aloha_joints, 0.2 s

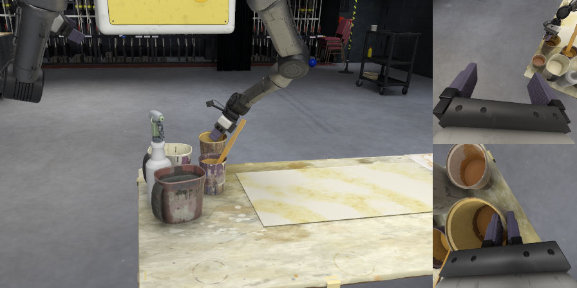R joints 26 42 -64 67 -84 33 -62, 462 -293 149, 25 51 -82, 84 -54 -8, 12. L joints 26 18 2 108 68 -90 118, 550 207 565, 40 -77 -50, -90 -24 -36, 94. Torso joints 659. Base. Camera -917 187 665, 88 -31 -35, -33 -94 2
[0.452, 0.319, 0.028, 1.879, 1.187, -1.570, 2.057, 1.00, 0.448, 0.742, -1.117, 1.168, -1.463, 0.568, -1.090, 0.13, 0.659, 0.000, 0.000, 0.000]

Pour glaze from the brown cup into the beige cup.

[0.451, 0.319, 0.028, 1.878, 1.187, -1.569, 2.056, 1.00, 0.459, 0.749, -1.137, 1.172, -1.444, 0.564, -1.091, 0.01, 0.660, 0.000, 0.000, 0.000]
